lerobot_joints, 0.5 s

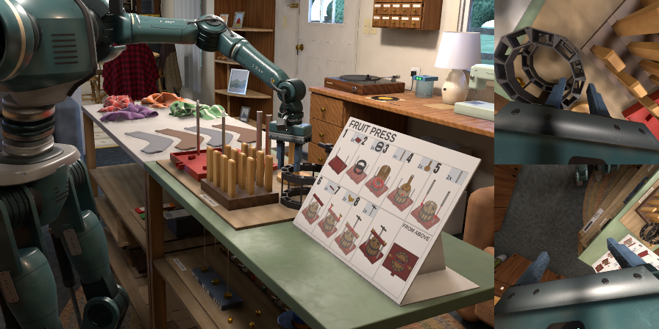R joints -24 135 52 99 -46 99 -138, 382 -250 520, 0 0 -100, 0 100 0, 110. L joints 90 34 -123 61 -73 61 -87, 567 304 101, 0 0 -100, -94 34 0, 40. Torso joints 488. Base. Camera 797 -1127 519, -23 93 -28, 97 24 1
{"right_j1.pos": -23.6, "right_j2.pos": 135.1, "right_j3.pos": 51.7, "right_j4.pos": 99.5, "right_j5.pos": -46.3, "right_j6.pos": 98.6, "right_j7.pos": -137.8, "right_grip.pos": 100, "left_j1.pos": 89.5, "left_j2.pos": 34.3, "left_j3.pos": -123.1, "left_j4.pos": 61.4, "left_j5.pos": -72.6, "left_j6.pos": 60.9, "left_j7.pos": -87.5, "left_grip.pos": 36, "t1.pos": 488.0, "forward.pos": 0.0, "left.pos": 0.0, "turn_left.pos": 0.0}

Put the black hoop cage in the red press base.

{"right_j1.pos": -23.6, "right_j2.pos": 135.1, "right_j3.pos": 51.7, "right_j4.pos": 99.5, "right_j5.pos": -46.3, "right_j6.pos": 98.6, "right_j7.pos": -137.8, "right_grip.pos": 100, "left_j1.pos": 87.8, "left_j2.pos": 33.7, "left_j3.pos": -122.9, "left_j4.pos": 60.0, "left_j5.pos": -72.7, "left_j6.pos": 59.9, "left_j7.pos": -88.0, "left_grip.pos": 36, "t1.pos": 488.0, "forward.pos": 0.0, "left.pos": 0.0, "turn_left.pos": 0.0}
